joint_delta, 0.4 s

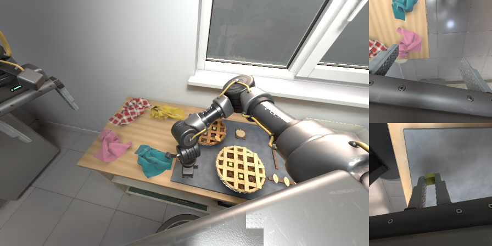R joints 78 12 -116 113 -68 -22 -63, 365 -104 60, 0 0 -100, 96 -29 0, 17. L joints 142 32 -119 119 -71 38 -143, 438 239 469, 1 0 -100, -70 71 0, 110. Torso joints 821. Base. Head -16 50. Camera 124 -21 732, 62 -18 -77, -28 -96 0

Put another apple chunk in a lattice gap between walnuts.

R521500512525483517526497 B500500500 E500499
